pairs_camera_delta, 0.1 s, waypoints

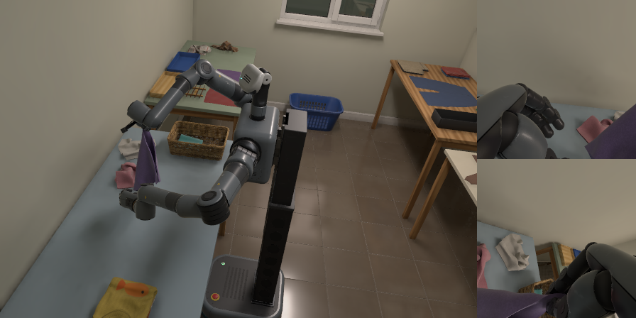R -405 -135 1705, 25 53 81, -53 -63 58, 0, tips 17 43 122, 24 53 126, 6 42 122, -13 47 121. L -439 149 1654, 6 -5 100, 99 14 -5, 37, tips 17 -20 124, 26 -73 125, 6 -73 124, -15 -73 121. Base. Camera 2098, 9 -82 -57

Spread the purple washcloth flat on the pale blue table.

R: position x=+0 y=+0 z=+0 rotation rx=-0.3 ry=-0.6 rz=-0.1 grip=+1 thumb thumb_x=+4 thumb_y=+26 thumb_z=-13 index index_x=-2 index_y=-21 index_z=-9 middle middle_x=+0 middle_y=-3 middle_z=-2 ring ring_x=+0 ring_y=+0 ring_z=+0 | L: position x=+23 y=-16 z=+33 rotation rx=+0.9 ry=-0.3 rz=-0.3 grip=-1 thumb thumb_x=+0 thumb_y=+0 thumb_z=+0 index index_x=+0 index_y=+0 index_z=+0 middle middle_x=+0 middle_y=+0 middle_z=-1 ring ring_x=+0 ring_y=+0 ring_z=+0 | base forward=+0 left=+0 turn_left=+0.0
